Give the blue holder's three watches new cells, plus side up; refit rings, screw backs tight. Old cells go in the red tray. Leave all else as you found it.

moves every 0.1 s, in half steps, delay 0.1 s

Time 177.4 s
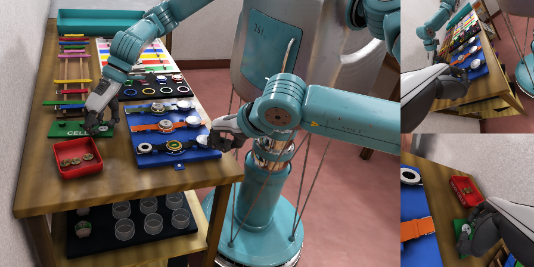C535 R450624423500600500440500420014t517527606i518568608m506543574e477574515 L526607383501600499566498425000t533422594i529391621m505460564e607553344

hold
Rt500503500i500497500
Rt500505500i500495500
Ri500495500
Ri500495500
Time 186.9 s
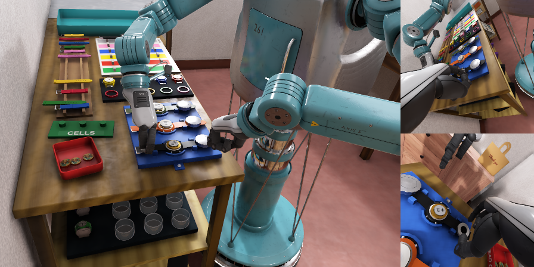C535 R481618403500600500529500404021t517522607i517572608m506544574e477568496 L526607383501600499566498425000t533422594i529391621m505460564e607553344

R500512500
hold
hold
Rt500503500i500497500
Rt500505500i500495500
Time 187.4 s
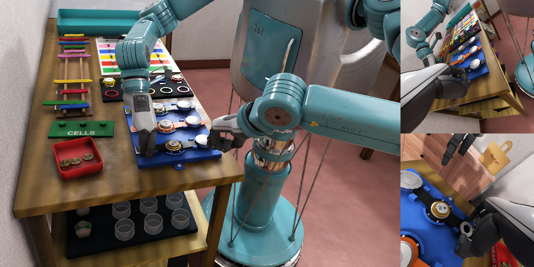C535 R481620403500600500529500404021t517522607i517572608m506544574e477569496 L526607383501600499566498425000t533422594i529391621m505460564e607553344

hold
Ri500495500
Rt500498499i500499499
Rt500500498i501497498m500500499
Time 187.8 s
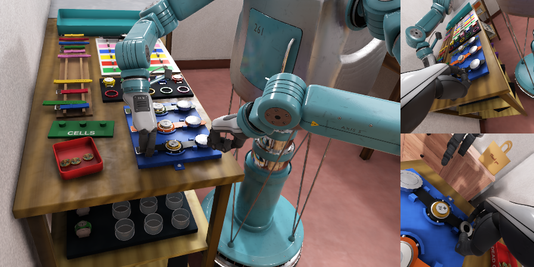C535 R481620403500600500529500404016t517525607i517567608m506544574e477569496 L526607383501600499566498425000t533422594i529391621m505460564e607553344

Rt500504498i501495498m500500497
Ri501495498
R500498500t501506498i501494498m500500497
R500486500m500500497
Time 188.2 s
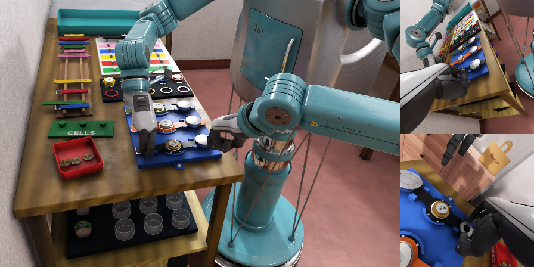C535 R481620403500600500529500404016t517525607i517567608m506544571e477569496 L526607383501600499566498425000t533422594i529391621m505460564e607553344

R502474502m500500497
R515472506500506500500t500506498m500500497
R535478511500512500500e492496517
R558490518500516500500m500500497
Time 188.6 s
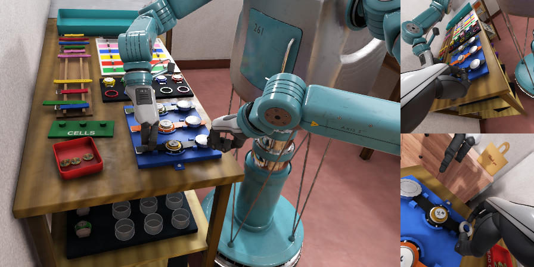C535 R483615404499600500526500403016t518525607i518567608m506544568e476568497 L526607383501600499566498425000t533422594i529391621m505460564e607553344

R570498521500520500500
R564502520500518498500m500500497
R545502514500514498500
R523502507m500501498
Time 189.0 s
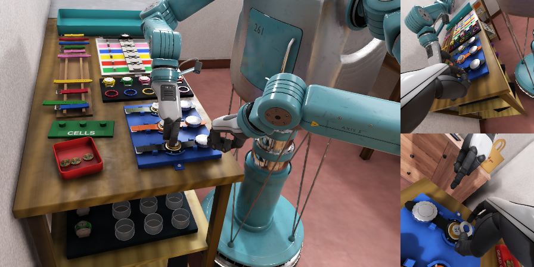C535 R496614407500600500513500401015t518525607i518567608m506544565e477570501 L526607383501600499566498425000t533422594i529391621m505460564e607553344

hold
hold
R500500500500500500500
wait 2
R496508497508500501500
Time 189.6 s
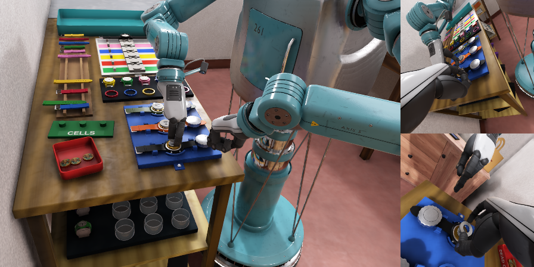C535 R498614408500600500512500401016t518525607i518567608m506545563e478572502 L526607383501600499566498425000t533422594i529391621m505460564e607553344

R495516495516500502500
R497516496516500502500
R501514496510500501500
R500510500506500501500
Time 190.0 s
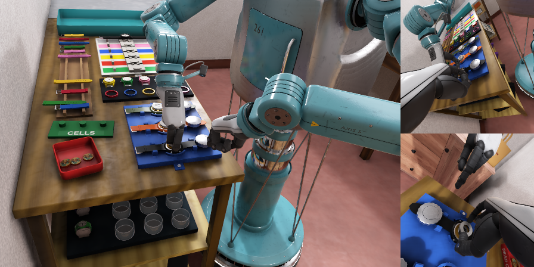C535 R497617408499600509511509401016t518525607i518567608m506545563e478571498 L526607383501600499566498425000t533422594i529391621m505460564e607553344

R500508500
R499504504
R499504506
R499504508494502499500
